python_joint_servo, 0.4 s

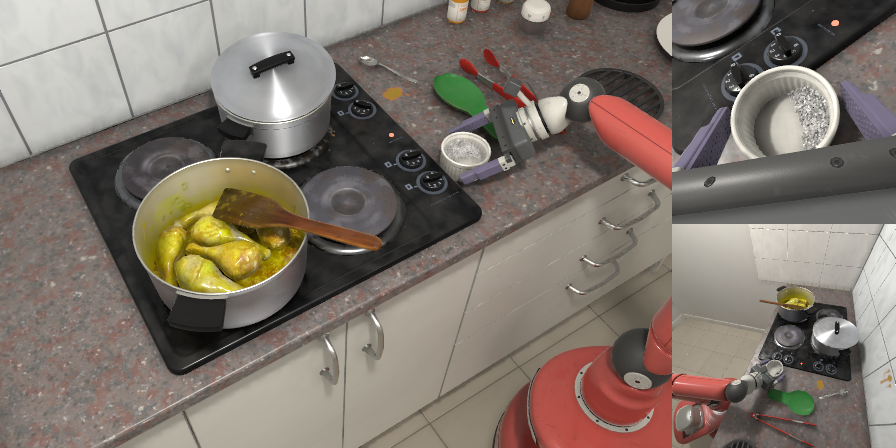R joints 14 -10 -23 97 47 61 114, 483 -160 932, 81 25 -53, 29 -96 0, 106. Torso joints 183. Camera 516 722 1785, 14 -61 -78, -97 -23 0
arm.servo_j([0.248, -0.172, -0.398, 1.685, 0.826, 1.073, 1.982])
arm.gripper.move(0.106)
torso.move(0.183)

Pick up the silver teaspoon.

arm.servo_j([0.250, -0.171, -0.397, 1.663, 0.818, 1.090, 1.999])
arm.gripper.move(0.110)
